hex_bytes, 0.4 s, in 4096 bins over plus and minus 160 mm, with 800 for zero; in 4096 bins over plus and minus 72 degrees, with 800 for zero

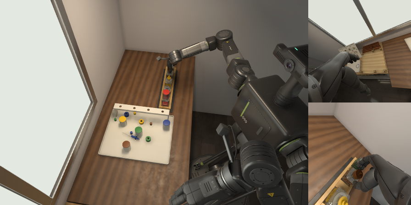R 113 1026 1104, 1 100 0, -3 0 100, 45, tips 15 17 124, 24 77 125, 6 76 125, -10 41 64, -21 40 57. L 105 593 141, 0 100 0, 96 0 28, 96, tips 15 12 123, 21 -106 124, 4 -106 125, -13 -107 122, -28 -104 102. Base. Camera 1154, 0 79 61, 100 0 0

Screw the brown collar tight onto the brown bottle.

7F27F58088057F830AA1680483E8008007BF8028047C28097FE7F581A7FA8018148008107FA800800800000800800800800800800800800800800800800800800800800800800
